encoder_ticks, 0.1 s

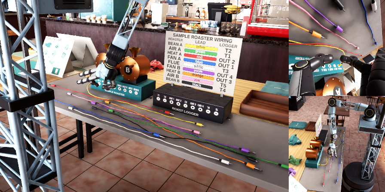R joints 9 82 20 114 -43 -22 -97, 514 252 92, 8 56 -83, -68 64 37, 17, tips 0 -21 158, 30 122 159, 0 19 160, -30 125 157. Torso joints 819. Base. Camera -430 -819 586, 73 57 -36, 62 -78 3
2153,2979,2276,3345,1559,1802,947,17,0,-21,158,30,122,159,0,19,160,-30,125,157,819,0,0,2048

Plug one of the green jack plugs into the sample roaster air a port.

2180,2961,2261,3352,1457,1870,882,17,0,-22,158,30,126,156,0,20,160,-30,125,157,821,0,0,2048
